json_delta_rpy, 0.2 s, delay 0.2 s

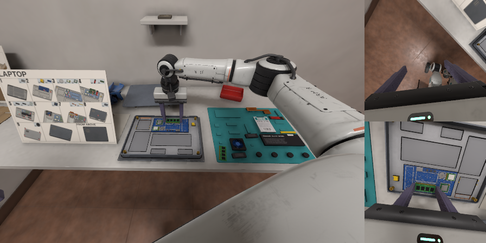R 549 -164 834, 0 0 -100, 42 91 0, 67. L 320 340 997, 0 0 -100, 42 -91 0, 128. Base. Head -24 47. Camera 143 -32 1274, 62 -28 -73, -41 -91 0

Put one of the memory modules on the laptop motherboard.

{"right": {"position": {"x": -0.1, "y": 0.1, "z": 5.6}, "grip": 0.64}}
